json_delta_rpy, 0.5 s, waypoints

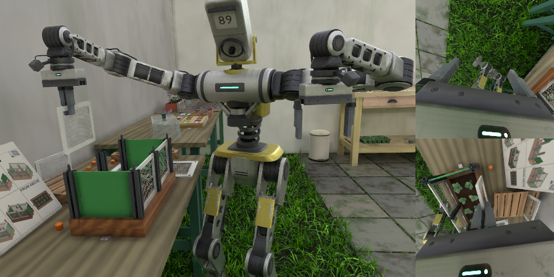R 546 -326 356, 0 0 -100, 37 -93 0, 4. L 350 361 291, 0 0 -100, 50 -87 0, 110. Base. Camera 1095 456 457, -85 -48 -23, -48 87 -5

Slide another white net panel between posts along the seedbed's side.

{"right": {"position": {"x": 11.7, "y": 31.0, "z": -16.1}, "rotation": {"roll": 0.3, "pitch": -0.1, "yaw": 0.9}, "grip": 0.00}, "left": {"position": {"x": 0.0, "y": 0.2, "z": 0.3}}, "base": {"forward": -0.1, "left": 0.0, "turn_left": 0.0}}
